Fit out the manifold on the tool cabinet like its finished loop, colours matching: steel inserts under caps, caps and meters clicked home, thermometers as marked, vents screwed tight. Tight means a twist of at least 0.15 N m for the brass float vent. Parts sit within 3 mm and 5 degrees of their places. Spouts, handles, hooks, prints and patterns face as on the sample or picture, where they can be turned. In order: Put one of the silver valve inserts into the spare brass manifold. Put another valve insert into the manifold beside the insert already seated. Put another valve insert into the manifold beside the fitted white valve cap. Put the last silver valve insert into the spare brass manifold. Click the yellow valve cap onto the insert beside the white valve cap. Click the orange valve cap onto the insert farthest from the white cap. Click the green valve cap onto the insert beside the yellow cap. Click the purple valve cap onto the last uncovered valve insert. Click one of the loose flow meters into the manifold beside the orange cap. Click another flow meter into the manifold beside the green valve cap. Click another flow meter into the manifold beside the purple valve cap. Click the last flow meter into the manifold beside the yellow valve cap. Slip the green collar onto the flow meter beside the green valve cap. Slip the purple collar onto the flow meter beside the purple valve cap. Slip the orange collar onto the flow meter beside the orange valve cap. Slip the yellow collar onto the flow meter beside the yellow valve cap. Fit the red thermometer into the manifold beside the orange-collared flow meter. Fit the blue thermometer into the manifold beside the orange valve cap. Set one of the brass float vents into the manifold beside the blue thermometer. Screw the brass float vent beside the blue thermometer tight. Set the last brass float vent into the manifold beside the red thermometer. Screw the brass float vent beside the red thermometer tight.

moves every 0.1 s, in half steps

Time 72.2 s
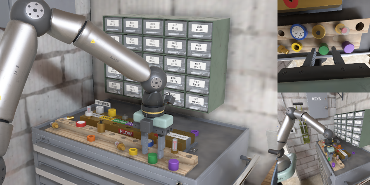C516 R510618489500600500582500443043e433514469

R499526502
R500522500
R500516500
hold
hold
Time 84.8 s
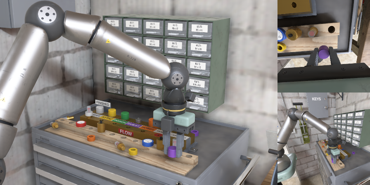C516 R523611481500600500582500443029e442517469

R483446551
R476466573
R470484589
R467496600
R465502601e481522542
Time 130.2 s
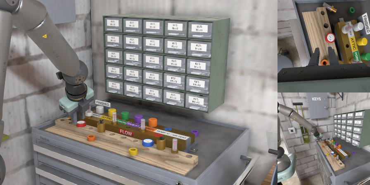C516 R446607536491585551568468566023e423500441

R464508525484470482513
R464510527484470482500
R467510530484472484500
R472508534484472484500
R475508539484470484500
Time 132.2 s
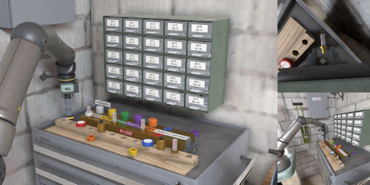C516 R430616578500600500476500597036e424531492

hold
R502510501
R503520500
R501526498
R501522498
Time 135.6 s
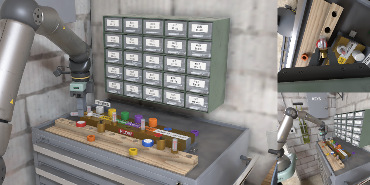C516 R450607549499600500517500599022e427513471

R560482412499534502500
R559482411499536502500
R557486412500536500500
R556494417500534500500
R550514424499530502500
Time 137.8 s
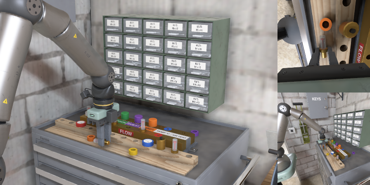C516 R471621517499600501557500582022e431507458

hold
hold
R500500500500500500509
hold
hold
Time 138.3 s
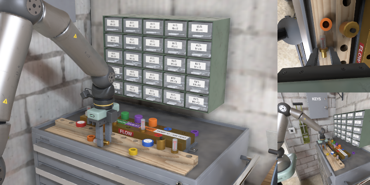C516 R471621517499600501557500582031e431507457

hold
R500498500
R500488500498500499500
R499476502497500497500
R495474503494500492500
R492476506490500484497
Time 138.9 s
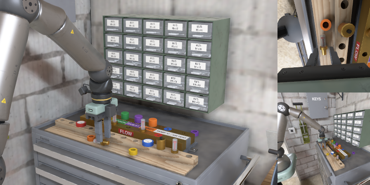C516 R470616517503600498557500582031e429506456

R488484508485500480497
R487492510482500475500
R487498510479500472500
R485498511480500471500
R485498511480500471500
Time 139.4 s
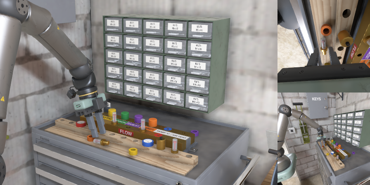C516 R466615520528594481557500582028e421507462

R485498511480500471500
R485500511479500472500
R484500510479500472500
R485500511480500471500
R487500510482500472500
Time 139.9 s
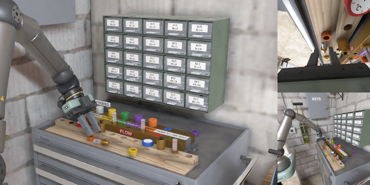C516 R462614523551578464557500582028e413514473

R489502507484500476500
R493502505485500480500
R499504502490500487500
R501506498494500492500
hold
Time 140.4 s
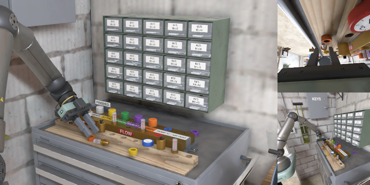C516 R461615524561566457557500582028e407519481

R500502500
hold
hold
R508508494500500497500
R517518488
R520522485498500499500
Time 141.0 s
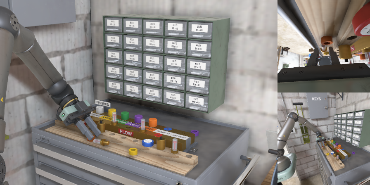C516 R464618522562565456557500582028e408520482

R521522484
R517516488
R511510493
hold
hold
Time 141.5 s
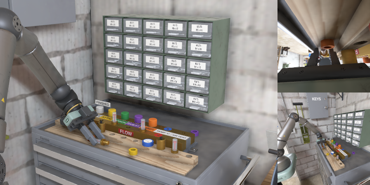C516 R467621520562565456557500582028e409521483

R500500500500500500493
hold
R500500500500500500493
hold
R500500500500500500494
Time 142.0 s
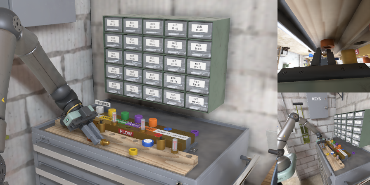C516 R467621520562565456557500582014e409521483

hold
R500500500500500500495
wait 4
R500486500502500501500
R502474501504500501500
R506468502510502503500
R509468508519504505500
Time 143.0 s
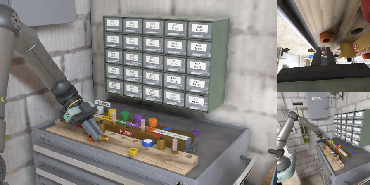C516 R467616520561567458558498582013e410518479

R512474510526506509500
R517480511532506511500
R518486513534508513500
R517488514535508514500
R517488514534508515500
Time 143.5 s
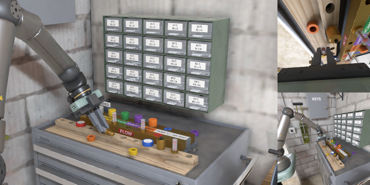C516 R471611523551583477564481574013e415510468

R518486513534508515500
R518488513536510517500
R517488514534510518500
R517488514533510517500
R517488514533510517500
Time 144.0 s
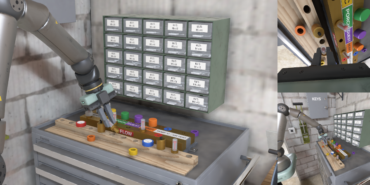C516 R476608527536593502575470560013e420505458

R517488514533510520500
R518488513532510521500
R518490513532510521500
R517488514532510521500
R517488514530510523500
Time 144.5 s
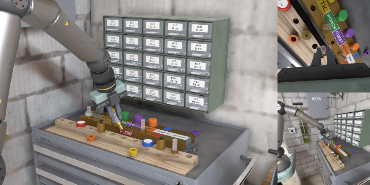C516 R481605531519594528586470542013e426503450

R518490513529510524500
R518490513529510524500
R515488513529510524500
R515488513529508524500
R517490514528508526500
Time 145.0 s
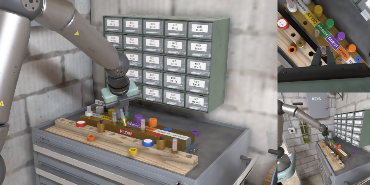C516 R486602535502585552594481527013e435504445

R517490514527508527500e533510498
R517492514525508526500
R514500512523506522500
R514508509519504518500
R506514505511502512500
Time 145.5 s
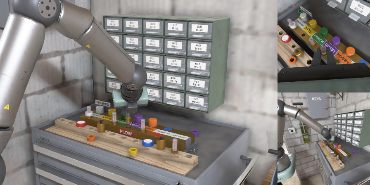C516 R490601538490572569598496519013e444507445

R502518504505502507500
R500512500
hold
R500500500
hold
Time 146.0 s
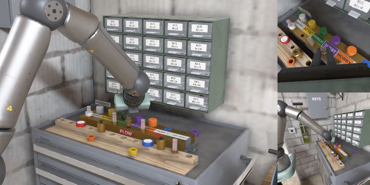C516 R490604538487569572598500517013e447508446

hold
hold
R500506497
R500512497503500500500
R498514499
R500516500500500500500
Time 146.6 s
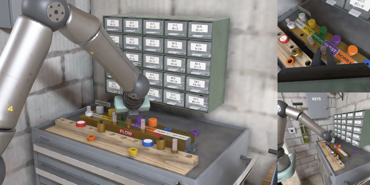C516 R490605538487567573598500517013e448508446

R500526500
R500536500
R500546500
R500556500
R501562498490502502504
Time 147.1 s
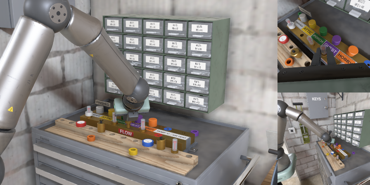C516 R490606539487565575598498518014e450509446

R500564497
R503504505499500502500
hold
hold
R497504500
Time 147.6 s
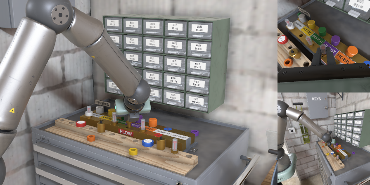C516 R491606539487564576598499518013e450510446

hold
R500502500
R498504499497500500500
R497510495492500501500
R496512492490500500500
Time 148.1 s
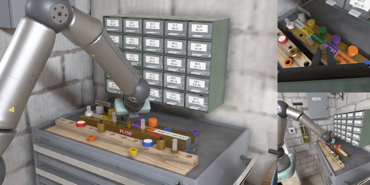C516 R491606539488565575598499518013e449509446

R498506493
R500502497
R500500500
R500498500497500500500
hold
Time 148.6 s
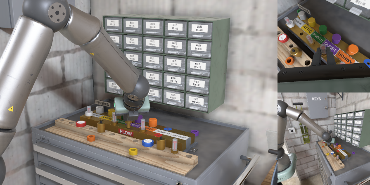C516 R490606538488569572598500517013e448509446

hold
hold
R500494500500500500492
R500490500
R500488500
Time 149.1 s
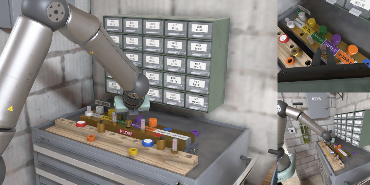C516 R490605538487569572598500518013e448508446

R500490500
hold
hold
hold
R500500500503500500500
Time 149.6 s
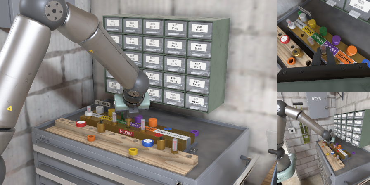C516 R490604538487569572598500518013e447508446

R500500500504500501500
R500500500504500501500
R500500500504500501500
R500500500506500502500
R500500500506500502500
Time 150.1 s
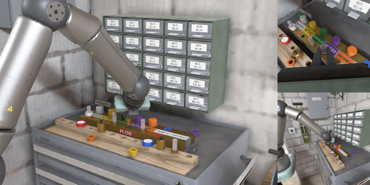C516 R490604538487565575598500517013e448508445

R500500500504500501500
R500502500504500501500
R500504500504500501500
R500504500504500501500
R500508500
